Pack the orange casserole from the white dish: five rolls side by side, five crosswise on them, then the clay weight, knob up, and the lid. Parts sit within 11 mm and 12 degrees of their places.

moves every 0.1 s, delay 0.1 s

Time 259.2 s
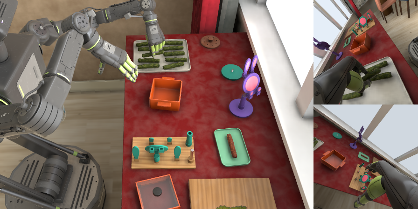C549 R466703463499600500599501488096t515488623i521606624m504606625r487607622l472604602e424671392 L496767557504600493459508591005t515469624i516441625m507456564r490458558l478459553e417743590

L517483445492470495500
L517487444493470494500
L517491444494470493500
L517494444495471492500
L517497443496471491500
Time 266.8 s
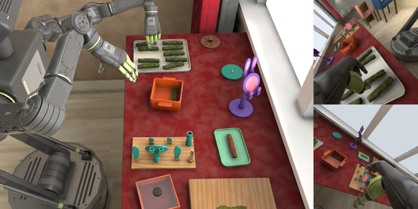C549 R466703463499600500599501488096t515488623i521606624m504606625r487607622l472604602e426671392 L490770583501600501495499600013t515473624i515433625m506457574r491460566l479461559e421738597

R494499489 L496498489 B504509501
R493499488 L495499487 B504510501
R492499487 L494499487 B505511502
R492500488500501500500 L494499488 B505512502
R493500487 L495498487 B505512502
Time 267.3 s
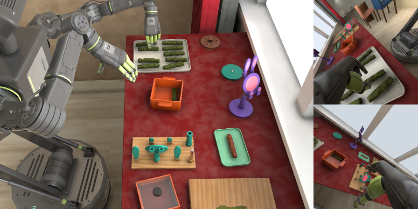C549 R466703463499600500599501488096t515488623i521606624m504606625r487607622l472604602e427673392 L490770583500600501496499600013t515473624i515433625m506457574r491460566l479461559e421740603

R492499486 L494498486 B506513502
R491499485 L493498485500501500500 B506513502
R492499485 L494499485 B506513502
R491499485 L494499484 B506514503
R491499484500501500500 L493499484 B506515503
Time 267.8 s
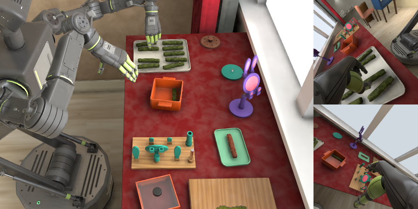C549 R466703463499600501599501488096t515488623i521606624m504606625r487607622l472604602e427674392 L490770583500600501496499600013t515473624i515433625m506457574r491460566l479461559e422742612

R491500484 L493499484 B506515502
R491499484 L493499484500501500500 B506515502
R490499483 L493498483 B506515503
R490499483 L493499482 B507515503
R490499483500501500500 L493499482 B507515502
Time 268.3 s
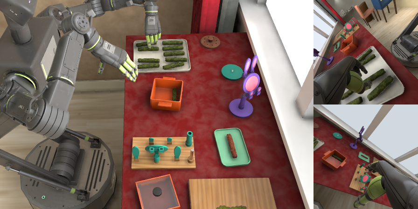C549 R466703463500600500599500488096t515488623i521606624m504606625r487607622l472604602e427677393 L490770584500600501496499600013t515473624i515433625m506457574r491460566l479461559e423743620

R491500483 L494499483 B507515502
R491500483 L493499483500501500500 B506516503
R490499483 L492499482 B506516503
R489499483500501501500 L492498483 B507516503
R490499483 L493498483 B507516503
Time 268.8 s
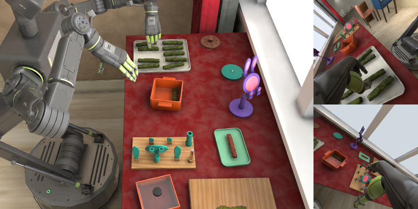C549 R466703464499600500599501488096t515488623i521606624m504606625r487607622l472604602e427680395 L490770584501600501495499600013t515473624i515433625m506457574r491460566l479461559e426745629

R492500483e485505487 L494499482499501501500 B507515502
R491499483 L493500483 B507515502
R490499483 L493499483500501500500 B507515503
R490499484500501500500 L493499483 B506515503
R491499484 L493499484 B506515502
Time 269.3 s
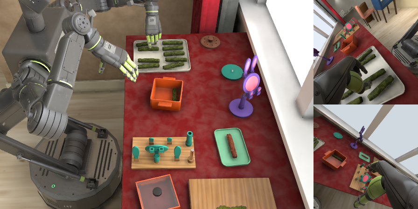C549 R467703463499600500599501488096t515488623i521606624m504606625r487607622l472604602e425684397 L490770584500600501496499600013t515473624i515433625m506457574r491460566l479461559e429747636

R491499484 L493499484 B506515502
R491500485 L493499484 B506514502
R492500486 L494499485500501500500 B506514502
R492499485500501500500 L494499485 B506514502
R493499486 L494499486 B506513503
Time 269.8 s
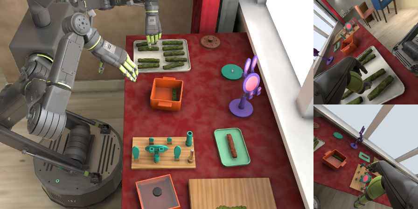C549 R467703463499600500599501488096t515488623i521606624m504606625r487607622l472604602e423688400 L490770584500600501496499600013t515473624i515433625m506457574r491460566l479461559e434749643

R493499487 L494499487 B505512503
R492500487 L495499487 B505512502
R492500488 L495499487 B505512501
R493499489 L495499488500501500500 B505511502
R494499490500501500500 L496499489 B504510502
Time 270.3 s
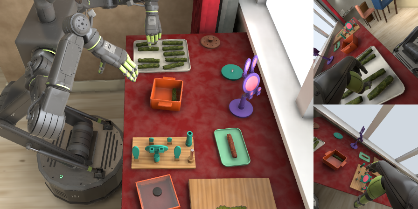C549 R467703464499600500599501489096t515488623i521606624m504606625r487607622l472604602e421692403 L490770584500600501496499600013t515473624i515433625m506457574r491460566l479461559e437750648

R494499489 L496499489 B504510502
R494499490 L495499490 B504509501
R495499492 L496499491 B504508501
R496499492 L497499492 B503508501
R496499492 L497499492 B503507501
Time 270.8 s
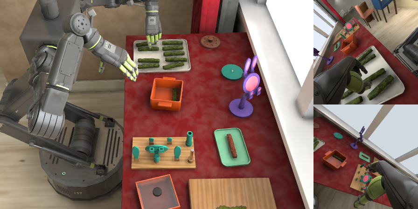C549 R467703464499600500599501488096t515488623i521606624m504606625r487607622l472604602e420695406 L491770584500600501495499600013t515473624i515433625m506457574r491460566l479461559e441752651

R496499494 L496499494 B503506501
R496500494 L497499494 B503506501
R497500495 L498500494500501500500 B502505501
R498499496 L498500496 B501504501
R498499497 L498499497 B501503501
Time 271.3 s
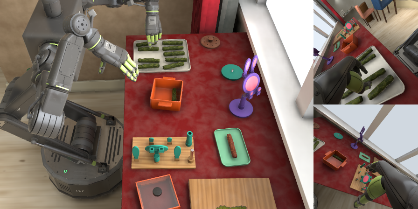C549 R467703464499600500599501488096t515488623i521606624m504606625r487607622l472604602e419697408 L490770584500600501496499600013t515473624i515433625m506457574r491460566l479461559e443753653

R497499497 L498499498 B501503500
L499499498
hold
hold
hold
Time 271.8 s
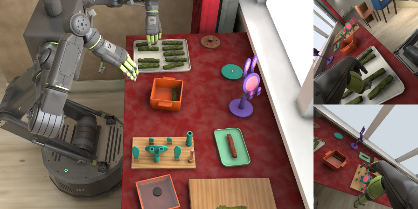C549 R467703464499600500599501488096t515488623i521606624m504606625r487607622l472604602e418698409 L490770584500600501496499600013t515473624i515433625m506457574r491460566l479461559e443753653

Le500494504
Le499483511
Le499475514
Le499474513
L500499500e500475511
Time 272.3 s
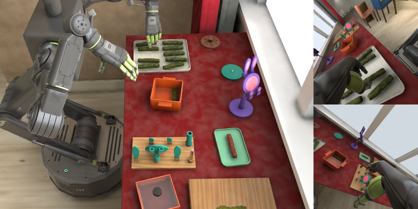C549 R467703464499600500599501488096t515488623i521606624m504606625r487607622l472604602e418698409 L490770584500600501496499600013t515473624i515433625m506457574r491460566l479461559e443744659

Le500476510
Le500477508
Le499479507
Le499481506
Le500481505
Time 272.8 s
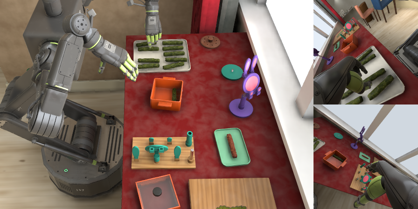C549 R467703464499600500599501488096t515488623i521606624m504606625r487607622l472604602e418698409 L490770584500600501496499600013t515473624i515433625m506457574r491460566l479461559e443731663

hold
hold
hold
L496504498
L493509496499501500500
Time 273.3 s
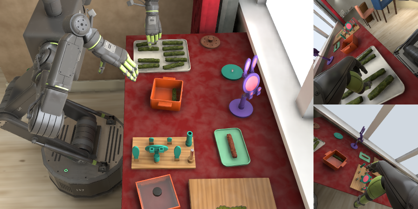C549 R467703464499600500599501488096t515488623i521606624m504606625r487607622l472604602e418698409 L490771584500600501496499600013t515473624i515433625m506457574r491460566l479461559e443729663

L494512497
L497511499
L499507500
hold
hold
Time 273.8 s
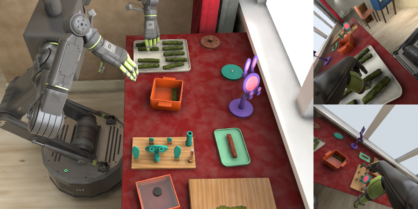C549 R467703464499600500599501488096t515488623i521606624m504606625r487607622l472604602e418698409 L488775583500600500497500600013t515473624i515433625m506457574r491460566l479461559e442730664

hold
hold
L500499501
L501499502
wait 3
L500501500
L500503500
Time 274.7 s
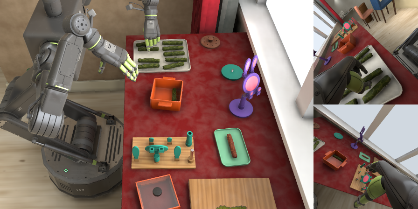C549 R467703464499600500599501488096t515488623i521606624m504606625r487607622l472604602e418698409 L489775583500600500497500600013t515473624i515433625m506457574r491460566l479461559e442730664

L499504500
L499504500
L500504500
L500504500
L500504500e500497501
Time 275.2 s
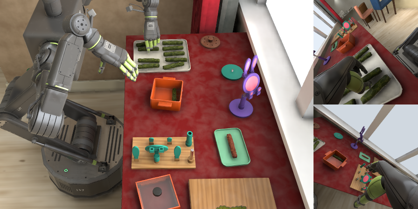C549 R467703464499600500599501488096t515488623i521606624m504606625r487607622l472604602e418698409 L489778583500600500497500600013t515473624i515433625m506457574r491460566l479461559e442731663

L500504500
L500499500
L500499501
hold
hold
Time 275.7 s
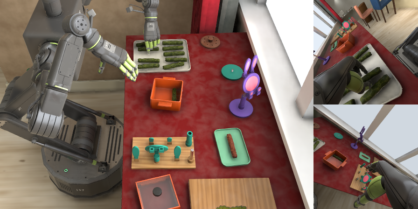C549 R467703464499600500599501488096t515488623i521606624m504606625r487607622l472604602e418698409 L489778583500600500497500600013t515473624i515433625m506457574r491460566l479461559e442730664

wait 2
L499498500
L499496500t500495500i501505500
hold
L500498500t500495500i501505500
Lt500499500i500501500
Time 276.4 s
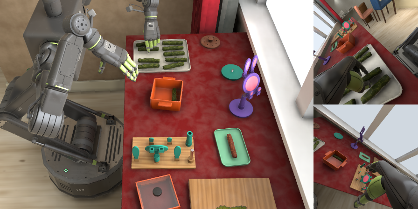C549 R467703464499600500599501488096t515488623i521606624m504606625r487607622l472604602e418698409 L488777583500600500497500600008t515470625i516437626m506457574r491460566l479461559e442730664

Lt500496498i500505498m500500499r500500499l500500499
Lt501494498i501507498m500500497r500500497l501500497
Lt501493498i501507498
Lm500500497r500500497l501500497
Lm500500497r499500497l500500498
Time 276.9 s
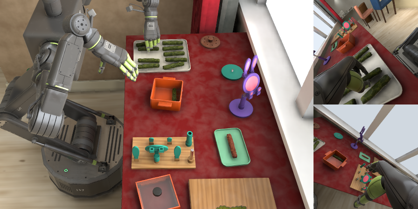C549 R467703464499600500599501488096t515488623i521606624m504606625r487607622l472604602e418698409 L489777583500600500497500600006t515468624i516439625m506456571r491460563l479461556e442730664

Lm500500497l500500498
Lt500494499m500500497r500500497l500499498
L500497499
L501485495499497500500m500500497r500499498l500499498
L503473487499493500500
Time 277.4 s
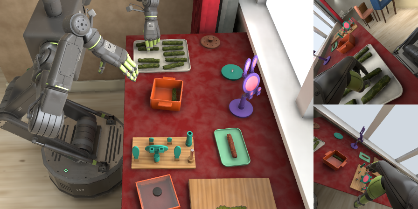C549 R467703464499600500599501488096t515488623i521606624m504606625r487607622l472604602e418698409 L489775582500600499495501600005t515468624i516439625m507456567r490460559l479460553e442729664

L509473468498483499500
L514479449496474499500i500506498m500499498r500499499l500499499
L516483440495470498500
L516484439495469497500e542511464
L516487440495468497500e545514452
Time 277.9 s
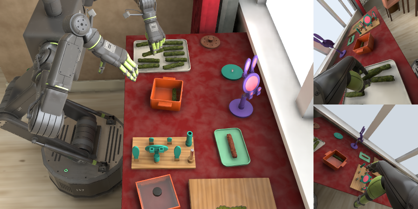C549 R467703464499600500599501488096t515488623i521606624m504606625r487607622l472604602e418698409 L496764556504600494452507587005t515468624i516440625m507455564r490459558l478459552e459732651

L516488439495468496500
L516490439495468495500
L516492439496468495500
L515495439497469495500
L514498440498469494500
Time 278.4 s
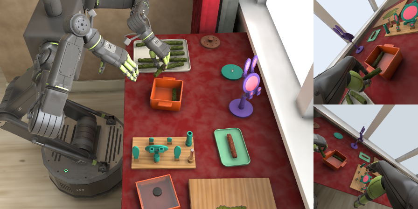C549 R467703464499600500599501488096t515488623i521606624m504606625r487607622l472604602e418698409 L505759522515598491412518545005t515468624i516440625m507455564r490459558l478459552e481737612

L512500447499472494500e510496419
L510501458500478495500e503489434
L506500477500487497500e501487463
L502499493500495499500e501490487
Le501494498
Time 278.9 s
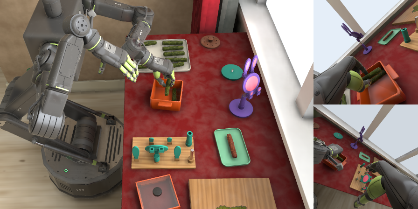C549 R467703464499600500599501488096t515488623i521606624m504606625r487607622l472604602e419697409 L510759503524597497404524513005t515468624i516440625m507455564r490459558l478459552e483733584

hold
hold
hold
hold
hold
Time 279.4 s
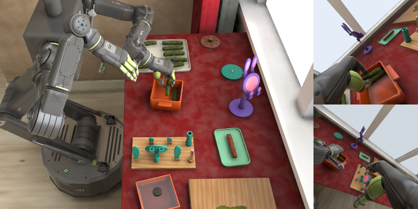C549 R467703464499600500599501488096t515488623i521606624m504606625r487607622l472604602e419697409 L510759503524597497404524513005t515468624i516440625m507455564r490459558l478459552e484732584

L498499502
hold
hold
hold
L499509501499500498500
L499520501499500497500
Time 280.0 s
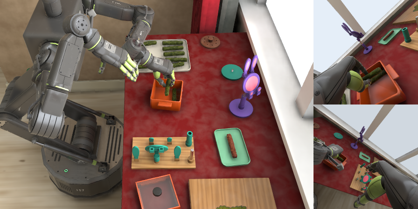C549 R467703464499600500599501488096t515488623i521606624m504606625r487607622l472604602e419697409 L510760504524597497404524513005t515468624i516440625m507455564r490459558l478459552e483733585

L499526501500500497500
L500526501500500496500t501493498i501505499r499499499
L502523501499500495500
L505517501499501494500e498507502
L508509500499501494500e500501501
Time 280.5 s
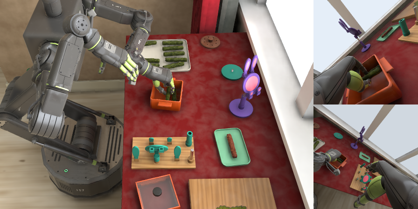C549 R467703464499600500599501488096t515488623i521606624m504606625r487607622l472604602e419697409 L511774504531595496406532513005t515467624i516439625m507455564r490458557l478459552e481740586

L508503499499500495500t500496499i500505499
L505502500t500499500i500502500
Lt500501500i500499500
L500500501500500500500t500503500i500497500
Lt500504500i500496500
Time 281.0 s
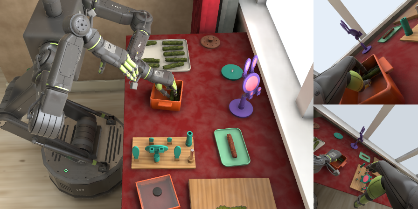C549 R467703464499600500599501488096t515488623i521606624m504606625r487607622l472604602e419697409 L514775503537593495408537513007t515469624i516438625m507455564r489458557l478459552e481740586

Li500497500
hold
Li500499500
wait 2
L498483501500500503500
L496467503501501508500
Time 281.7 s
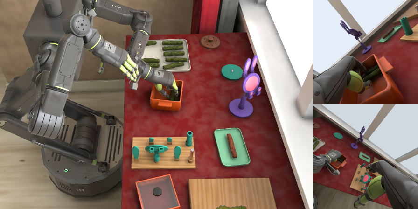C549 R467703464499600500599501488096t515488623i521606624m504606625r487607622l472604602e419697409 L514775503536593495408537513012t515472624i516434625m507455564r489458557l478459552e482739586

L496459514502506513500m500501504r500500502l500500502
L497460528503512515500t500501500m500501507r500500504l500500503e508475533
L500474546503519511500m500502505r500501503l500500504
L502492559502525507500i499499500m500501504r501503504l501502505
L503503564501527505500m500500502r501502504l501502503
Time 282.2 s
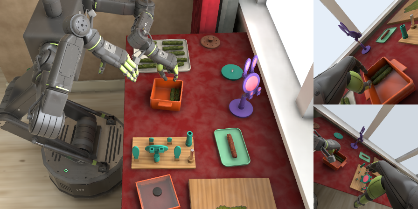C549 R467703464499600500599501488096t515488623i521606624m504606625r487607622l472604602e419697409 L513758518516599495408516536012t515473624i516434625m507457570r490458561l478459555e483731610

L503505563501527503500m500499503l500500502
L503506561502527503500m500500502r500500502l500500501e468495568
L503507560503527503500m499500502r500500502l500500501e467491557
L504507560503526502500l501501501
L503507560503526502500
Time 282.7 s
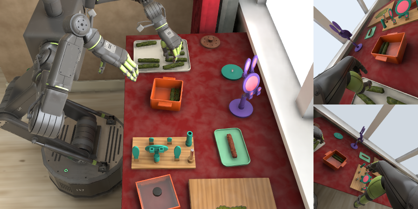C549 R467703464499600500599501488096t515488623i521606624m504606625r487607622l472604602e418698409 L515762552506600494437509577012t515473624i515433625m506457573r491460565l478460559e466729645

L503507560503527502500m500499501
L503507559503527502500
L502507557503526502500
L502506553503525501500
L501505541503520500500
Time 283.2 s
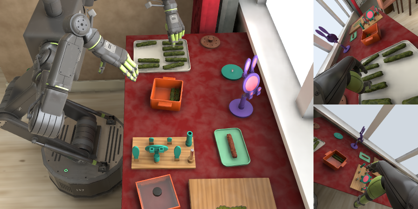C549 R467703464499600500599501488096t515488623i521606624m504606625r487607622l472604602e418698409 L517766584500600497479503598013t515473624i515433625m506456574r491460566l479461559e456729655

L500504527502513500500
L500501513502507500500
L500500505
hold
hold
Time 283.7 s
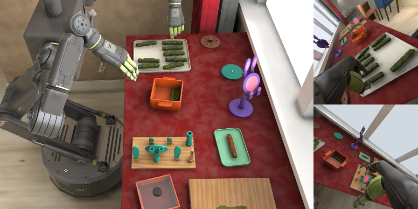C549 R467703464499600500599501488096t515488623i521606624m504606625r487607622l472604602e419698409 L517767595500600500497500600013t515473624i515433625m506456574r491460566l479461559e456729655

hold
hold
hold
L499499499
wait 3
L501510500
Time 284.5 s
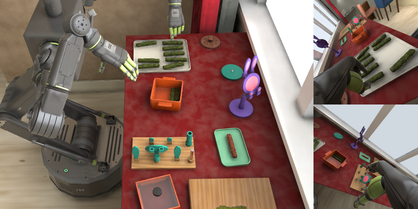C549 R467703464499600500599501488096t515488623i521606624m504606625r487607622l472604602e419698409 L517767595500600500497500600013t515473624i515433625m506456574r491460566l479461559e456729655

L503521500500501500500
L502523500e500506498
L500518500e498504500
L499510500e499502500
hold
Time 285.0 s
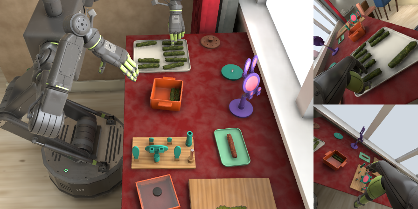C549 R467703464499600500599501488096t515488623i521606624m504606625r487607622l472604602e418698409 L518777595500600500497500600013t515473624i515433625m506456574r491460566l479461559e456732654

hold
Lt500496500i500505500
hold
Lt500496500i501506500
Lt500496500i501504500
Lt500497499i500504499m500500499
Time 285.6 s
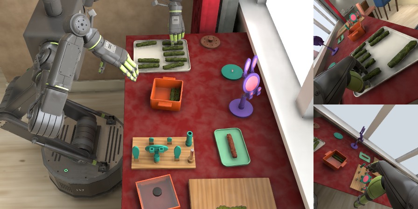C549 R467703464499600500599501488096t515488623i521606624m504606625r487607622l472604602e418698409 L518777594500600500497500600008t515470624i515437626m506456574r491460566l479461559e456732654

Lt501494498i501507497m500500497r499500498l500500498
Lr500500497
Lt500492498i501507498m500500497l501500497
Lm500500497r500500497
Lm500500497r500500497l501500498
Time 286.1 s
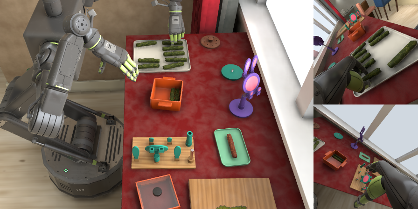C549 R467703464499600500599501488096t515488623i521606624m504606625r487607622l472604602e418698409 L518777594500600500497500600005t515468624i516439625m506456571r491460563l479461557e456732654

Lt501493499m500500497r500500497l500500498
L499497499
L499485495500498500500m500500497r500499498l500499498
L498474487501494500500
L494474468504486500500
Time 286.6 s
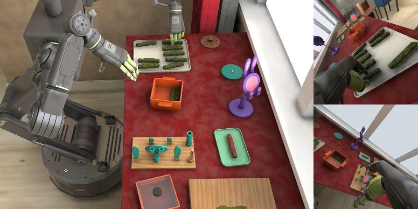C549 R467703464499600500599501488096t515488623i521606624m504606625r487607622l472604602e418698409 L518773593500600500495500600004t515467624i516439625m506456567r491460559l479460554e456730654

L491480448507478501500m500500498r499499499l500499499
L491482438507474502500
L491483437507472503500
L491484438506472504500t501494498r500499499e535484462
L491485438506472504500
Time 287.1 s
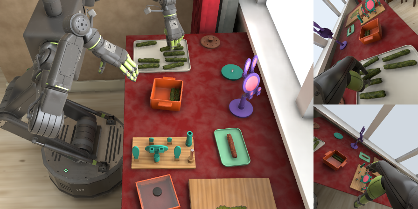C549 R467703464499600500599501488096t515488623i521606624m504606625r487607622l472604602e418698409 L514763564494599512454486588004t515467624i516439625m506456564r490459558l479459553e470724641

L491487438505471505500
L491490438505471505500
L491494438505471506500
L491497438504471506500
L491501440503472506500
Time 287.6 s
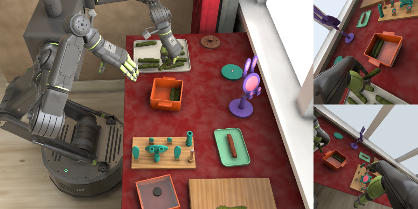C549 R467703464499600500599501488096t515488623i521606624m504606625r487607622l472604602e419698409 L509758529476596515418472550004t516467624i516439625m506456564r490459558l479459552e485717605

L491503443502474506500e503492432
L492502455501479505500e499491447
L494501470500485504500e496488465
L497500486500492502500e497487483
L499499496e498491495
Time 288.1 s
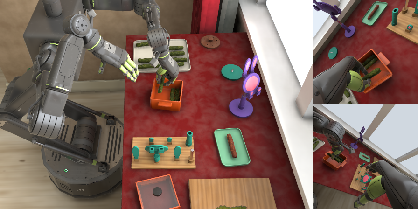C549 R467703464499600500599501488096t515488623i521606624m504606625r487607622l472604602e419697409 L504760504463593506408462514004t516467624i516439625m506456564r490459558l479459552e485711581

Le500496499
hold
hold
hold
hold
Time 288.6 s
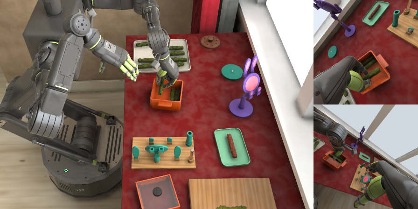C549 R467703464499600500599501488096t515488623i521606624m504606625r487607622l472604602e418697408 L504760504463593506408462513004t516467624i516439625m506456564r490459558l479459552e485711581

hold
L499498502
L499498502
hold
L499498501
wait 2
L499511501
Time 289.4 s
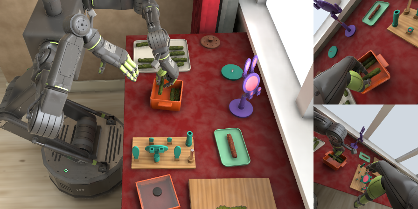C549 R467703464499600500599501488096t515488623i521606624m504606625r487607622l472604602e418697409 L504759504463593506408462513004t516467624i516439625m506456564r490459558l479459552e485710581

L499523501
L498528501500500501500
L496528502
L495524502500500501500
L496518501t500496499i500505499r500499500
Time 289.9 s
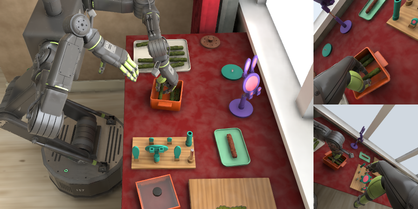C549 R467703464499600500599501488096t515488623i521606624m504606625r487607622l472604602e418697409 L503773504462592506409461513004t516467624i516439625m506456564r490459558l479459552e485719581

L498510501t500499500i500502500r500499500
Lt500501500i500499500r500501500
L499499501t500503500i500497500r500501500
Lt500504500i500496500
hold
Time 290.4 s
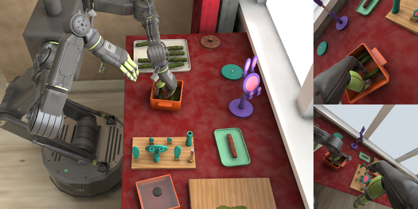C549 R467703464499600500599501488096t515488623i521606624m504606625r487607622l472604602e418697409 L503777504461592506409461513008t515469624i515437625m506456564r490459558l479459552e485720581

Li500498500
hold
hold
hold
Li499498500
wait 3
Li500499500
hold
hold
L499500500
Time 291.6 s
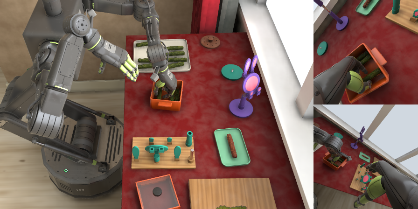C549 R467703464499600500599501488096t515488623i521606624m504606625r487607622l472604602e418697409 L503777504461592506409461513012t515472624i515435625m506456564r490459558l479459552e485720581

hold
Li500499500
hold
L500497501
L501483501499500497500
L503467502498500492500m500500502r500500502l500501501e502479506
L501457511498504487500t500501500m500501505r500501504l500502503e503473516
L498457524498509484500l501503503e503474531
